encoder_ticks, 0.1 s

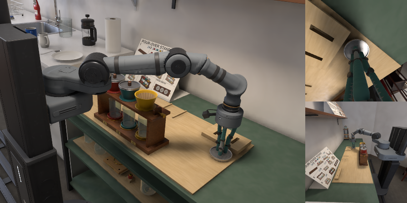R joints 64 -21 75 43 -21 74 -54, 500 -484 816, -1 1 -100, -17 -99 -1, 20. Torso joints 770. Base. Camera -359 -934 1500, 62 63 -46, 73 -68 5
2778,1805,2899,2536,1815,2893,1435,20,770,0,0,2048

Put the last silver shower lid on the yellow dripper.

2776,1807,2906,2531,1816,2887,1436,10,770,0,0,2048
